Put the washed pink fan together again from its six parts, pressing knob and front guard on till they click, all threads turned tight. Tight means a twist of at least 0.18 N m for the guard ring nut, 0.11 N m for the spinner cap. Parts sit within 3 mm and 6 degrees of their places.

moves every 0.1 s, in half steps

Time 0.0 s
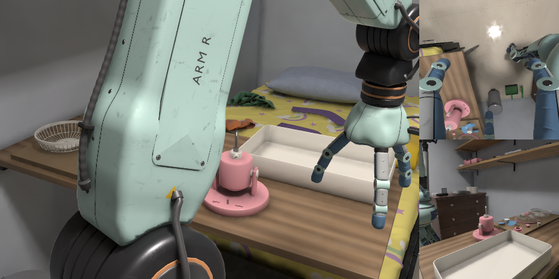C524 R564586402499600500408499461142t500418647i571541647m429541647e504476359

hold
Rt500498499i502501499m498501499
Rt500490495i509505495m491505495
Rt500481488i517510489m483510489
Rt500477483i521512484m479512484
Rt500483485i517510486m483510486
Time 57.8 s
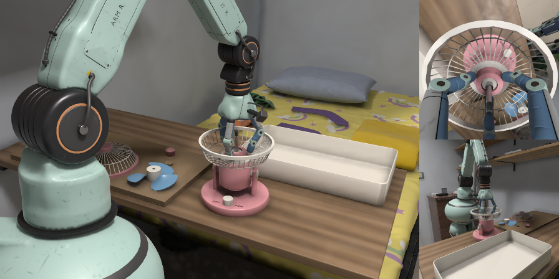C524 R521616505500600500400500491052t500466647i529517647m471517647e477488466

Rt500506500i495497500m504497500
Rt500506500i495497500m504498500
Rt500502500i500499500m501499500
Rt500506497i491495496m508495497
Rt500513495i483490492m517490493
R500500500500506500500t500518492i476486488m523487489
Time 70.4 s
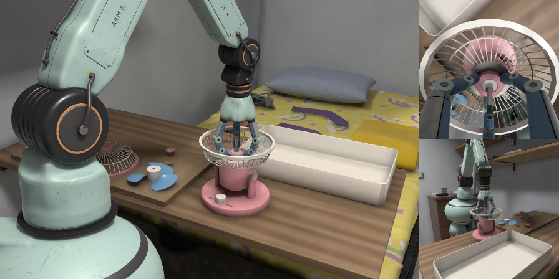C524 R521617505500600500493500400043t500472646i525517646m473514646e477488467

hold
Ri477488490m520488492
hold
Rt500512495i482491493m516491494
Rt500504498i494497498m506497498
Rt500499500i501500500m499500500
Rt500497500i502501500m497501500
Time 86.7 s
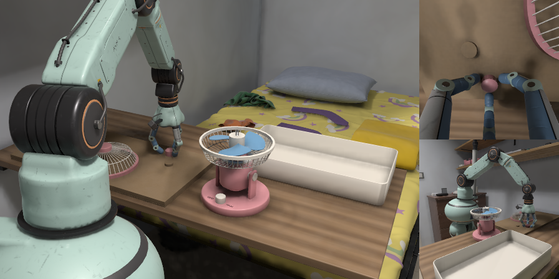C524 R474644564500600500445500584037t500474647i523514646m477513647e460520503

Rt500505500i496498500m505497500
Rt500505500i496498500m505497500
Rt500505500i496498500m505497500
Rt500505500i496497500m502498500
Rt500503499i496498499m505497498
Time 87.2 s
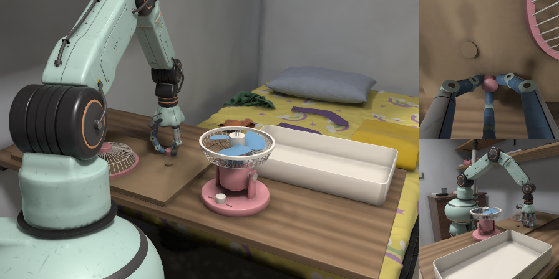C524 R474644564500600500445500584027t500480647i519511647m481511648e460520503

Rt500507496i490494495m511493494
Rt500512493i485491491m517490490
Rt500513494i484491491m517490491
R500490500t500510495i487493493m514493493
R500478500t500508497i490494495m511494495
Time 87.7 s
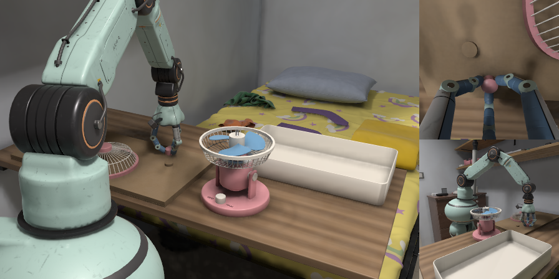C524 R474643564500600500445500584024t500481646i518511646m483510646e460519503

R500474500
R500476500
R500486500
hold
hold
hold
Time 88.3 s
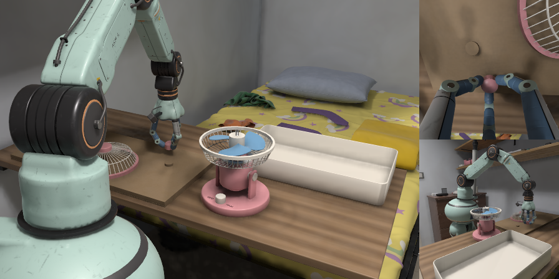C524 R474639563500600500445500584024t500480646i519510646m483510646e459516501

R505488496500494500500
R509476489500486500500
R515462481500480500500
R519452473500474500500
R525446468500468500500
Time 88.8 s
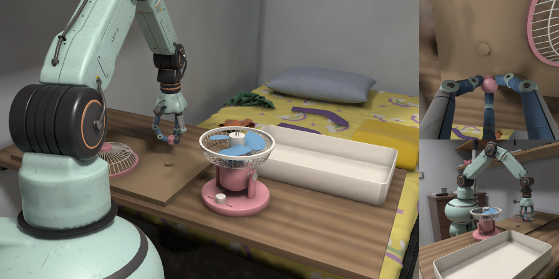C524 R477631560500600500434500575024t500480646i519510646m483510646e460510497

R531444462500464500500
R534446457499464498500
R535448456499464498500
R537452454497464500500
R539454450497464500500i489495495m510494495
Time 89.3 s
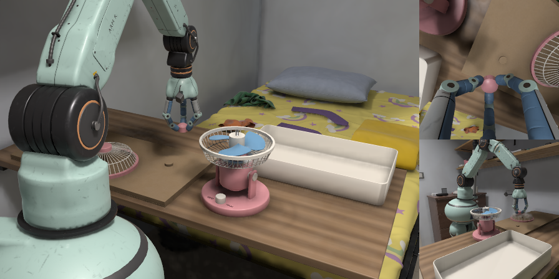C524 R486617548500600500413500548024t500480646i519510646m483510646e463497486

R540456449500464500500
R541458450500464500500
R541460450499464498500
R542464447499464498500
R543466446499464498500i489494495
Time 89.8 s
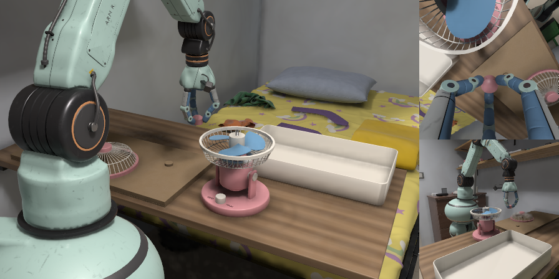C524 R498606534500600501401500516024t500480646i518511646m483510646e465488474

R543466446499464498500
R545468445497462500500
R545472445497462500500
R546474443499464498500t500509496m511494495
R546476443499464498500m510495496
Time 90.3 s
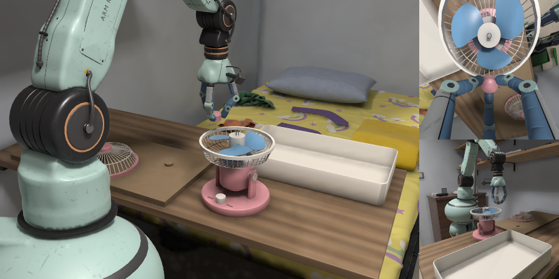C524 R510598520500600500402500482024t500480646i518511646m483510646e466482464

R546480441499466498500
R545486445500468500500
R538496453500478500500m511494495
R529506464499488498500
R517514480
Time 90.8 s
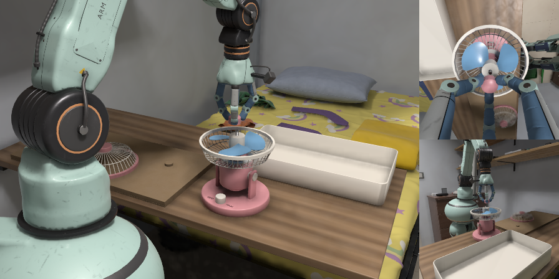C524 R520595506500600501409500459024t500481646i518511646m483510646e468480458

R506516492
R502512499
hold
hold
hold
R500504500
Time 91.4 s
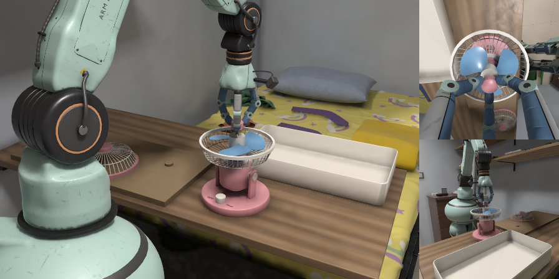C524 R521597505500600500409500459024t500481646i518511646m483510646e469481458

R500508503
R500514503
R500518500
R499514498
R500506500i489493494m512494494
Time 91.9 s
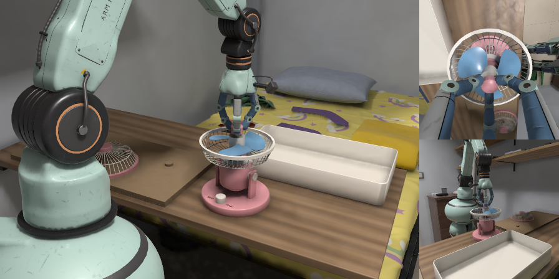C524 R521601505500600500409500459024t500481646i518511646m483510646e471482460

Rt500508497i489494495m511494495
hold
R500500500
R500506500
R500510500500504500500
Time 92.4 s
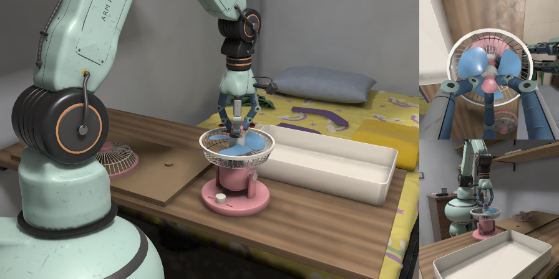C524 R521601505500600500409500459024t500481646i518511646m483510646e471482460

R500508500500530500500
R498506501501560502500t500509496i488494495m512494495
R498504501501582502500t500510496i487493494m513493494
R500504500501596502500t500511495i485493493m514492493
R498504501501602502500t500512494i484492492m515491492
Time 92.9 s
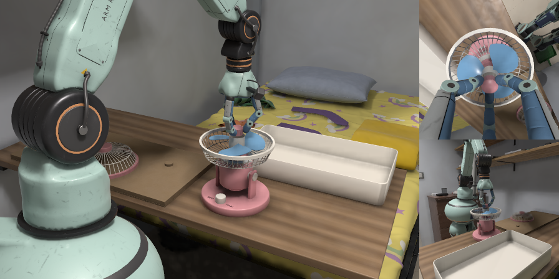C524 R521602505500600500401500515024t500481646i518510645m483510646e471482460

R498504501501606502500i484493492
R498504501501606502500
R498504501501604502500
R500504503501604502500
R500504503501606502500
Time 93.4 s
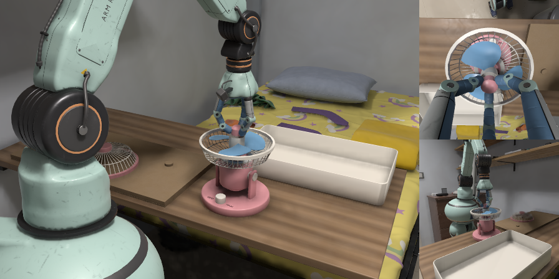C524 R521602505500600500456500590023t500481646i518509645m483509646e471482460

R500504503501604502500
R500504503501604502500
R500504503501606502500
R500504503501604502500
R500504503501604502500
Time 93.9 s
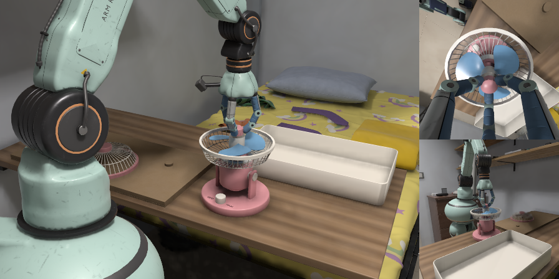C524 R521602505500600500550500587023t500481646i518510645m483509646e471482460

R500502503500604500500
R500502503500604500500
R500504503501604502500
R501502502503604500500
R501502502500604500500
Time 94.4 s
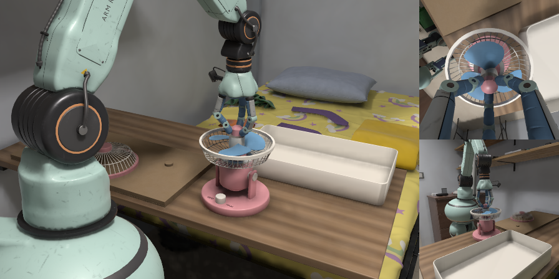C524 R521602505500600500600500508023t500481645i517510645m483509646e471482460

R501502502500604500500
R501502502501606502500
R501502502503606500500t500512495i486493494m516492492
R501502502502604499500
R501502502500604500500
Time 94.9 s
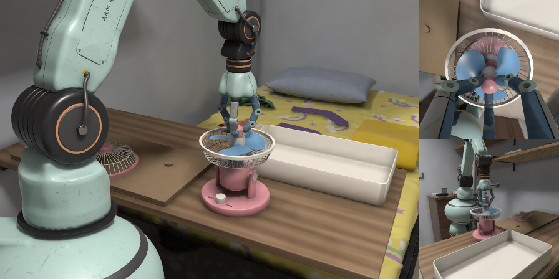C524 R521602505500600500564500423023t500481645i518510645m483510646e471482460

R501502502501602502500
R501502502501592502500
R500502500500574500500
R500502500500544500500
Rt500511495i484493493
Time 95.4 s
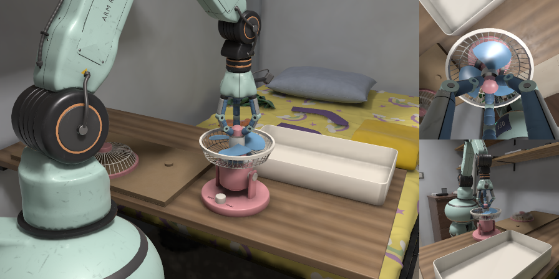C524 R521602505500600500496500400023t500482645i518511646m483510646e471482460

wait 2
Rt500506498i492496497m508495497
Rt500500501i500499500m501500500
Rt500498500i502501500m498501500
Rt500496500i503502500m497502500
Rt500496499i503502500m497502500
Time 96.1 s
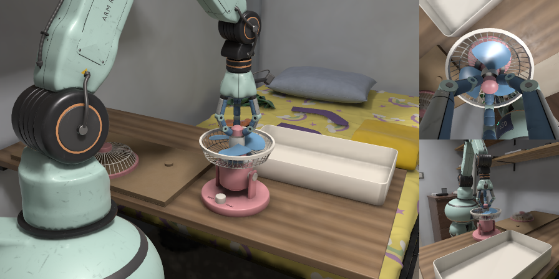C524 R521602505500600500495500400030t500478646i521512646m481512647e471483461

hold
Rt500497500m497502500
hold
R500500500500482500500t500498501
R500500500500452500500i501500501m499500500
R502500499499424498500m499500500
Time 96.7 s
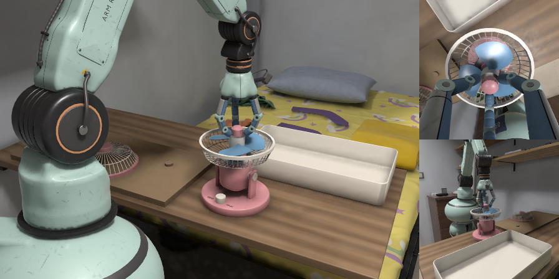C524 R521602505500600500511500401037t500474646i523513646m477514647e471483461

R502500499499402498500t500499500
R500498500500394500500
R500498500500390500500
R500498500499388498500
R500500500499390498500
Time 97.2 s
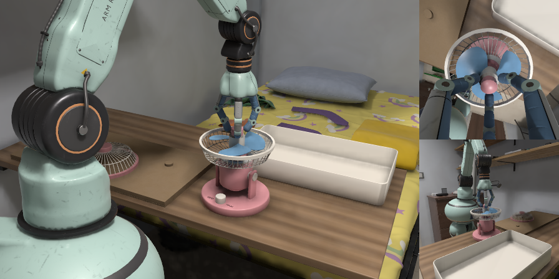C524 R521602505500600500589500454038t500473646i523513647m477514647e471482460

R500500500500388500500
R500500500500390500500
R500498500499390498500
R500498500499388498500
R500500500499390498500
